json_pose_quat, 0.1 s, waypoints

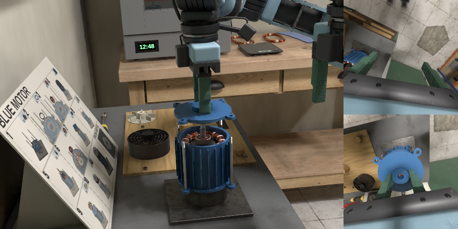R 582 -59 214, 0 0 -100, 18 98 0, 40. L 431 144 251, 0 0 -100, 0 100 0, 110. Base. Camera 837 624 479, -25 -90 -36, -95 29 -6
{"right": {"position": [0.582, -0.059, 0.214], "rotation": [0.001, 0.088, 0.996, 0.001], "gripper": 0.040}, "left": {"position": [0.431, 0.144, 0.251], "rotation": [0.000, 0.000, -1.000, 0.000], "gripper": 0.110}, "base": [0.000, 0.000, 0.000]}

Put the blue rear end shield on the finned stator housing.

{"right": {"position": [0.582, -0.060, 0.207], "gripper": 0.034}, "left": {"position": [0.430, 0.144, 0.251]}}
